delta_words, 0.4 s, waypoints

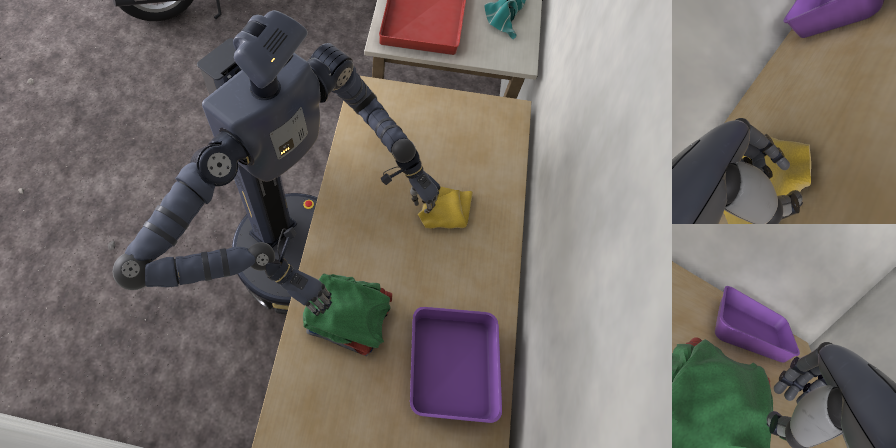R -78 1410 478, 27 95 -15, 83 -31 -46, 20, tips 15 29 124, 21 65 126, 4 65 125, -13 64 121, -27 66 109. L 246 1546 841, 4 100 -4, -71 6 70, 14, tips 15 -26 124, 15 -68 126, 6 -44 74, -10 -40 66, -21 -39 59. Base. Camera 2382, -2 89 45, 100 2 0

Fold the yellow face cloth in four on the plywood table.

R close 1t500499500i500500500m500500500r500500500l500500500 L left 22 up 3 away 16 tipnear 1 ccw 1 tipright 2 close 1t500500500i500500500m500500500r500500500l500500500 B500500500
